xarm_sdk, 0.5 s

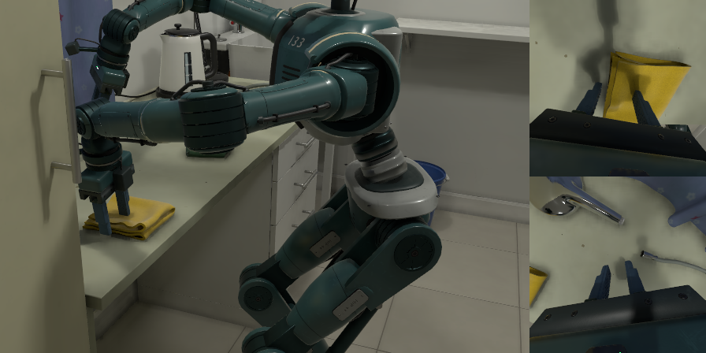R 546 -129 892, 33 -6 -94, 35 -92 18, 27. L 467 185 778, -7 -16 -99, -41 -89 17, 55. Base. Camera 285 1264 1299, -8 -92 -37, -100 8 3
right.set_servo_cartesian([546.3, -129.1, 892.0, 169.0, -16.2, 24.2])
right.set_gripper_position(207)
left.set_servo_cartesian([467.4, 185.2, 778.5, 170.1, -0.1, -24.8])
left.set_gripper_position(427)
base.move(0.0, 0.0, 0.0)

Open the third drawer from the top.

right.set_servo_cartesian([549.3, -129.6, 893.4, 159.0, -17.7, 44.7])
right.set_gripper_position(231)
left.set_servo_cartesian([463.9, 177.2, 767.4, 170.2, 0.2, -24.8])
left.set_gripper_position(155)
